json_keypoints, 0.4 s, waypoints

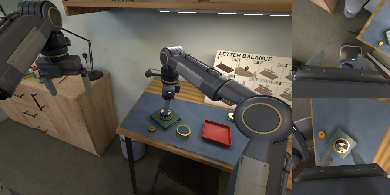R 529 -107 107, 0 0 -100, 98 -19 0, 64. L 453 248 236, 0 0 -100, 0 -100 0, 110. Base. Camera 60 -2 499, 80 -2 -60, -3 -100 0
{"right": {"points": [529.0, -106.9, 226.7, 487.5, -99.3, 106.7, 570.3, -115.1, 106.6]}, "left": {"points": [452.9, 248.4, 355.7, 452.7, 183.4, 235.7, 452.7, 313.4, 235.6]}, "base": [0.0, 0.0, 0.000]}

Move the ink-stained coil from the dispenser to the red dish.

{"right": {"points": [529.5, -107.6, 178.4, 488.0, -100.0, 58.4, 570.9, -115.7, 58.4]}, "left": {"points": [453.1, 248.5, 355.5, 453.0, 183.5, 235.5, 453.0, 313.5, 235.5]}, "base": [0.1, 0.0, 0.000]}
